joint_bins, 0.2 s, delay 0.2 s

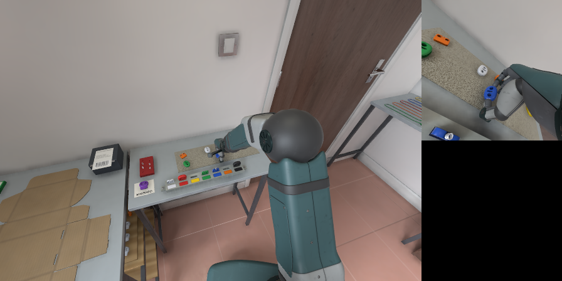R joints -20 32 109 0 1, 603 216 18, 3 3 -100, 95 32 3, 21, tips 17 21 107, 17 71 107, 7 44 69. Torso joints 507. Base. Head 7 44. Camera 22 183 683, 71 9 -69, 12 -99 0

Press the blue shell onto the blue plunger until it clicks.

126 126 145 91 65 49 128 128 128 128 128 128 128 128 128 128 128 128 128 128 128
